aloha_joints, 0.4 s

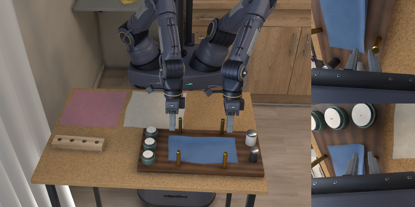R joints -53 58 -42 87 16 40 105, 541 4 78, 26 0 -97, -97 0 -26, 21. L joints 9 35 14 98 -45 41 -58, 543 218 80, 26 0 -97, -97 0 -26, 21. Torso joints 572. Base. Camera 1628 68 1026, -79 -9 -61, -9 100 -3
[0.155, 0.612, 0.243, 1.706, -0.787, 0.720, -1.018, 0.19, -0.930, 1.013, -0.735, 1.511, 0.274, 0.704, 1.831, 0.19, 0.572, 0.000, 0.000, 0.000]

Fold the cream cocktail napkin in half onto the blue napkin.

[0.159, 0.558, 0.297, 1.646, -0.696, 0.871, -1.097, 0.26, -0.957, 0.958, -0.764, 1.459, 0.248, 0.844, 1.843, 0.26, 0.571, 0.000, 0.000, 0.000]
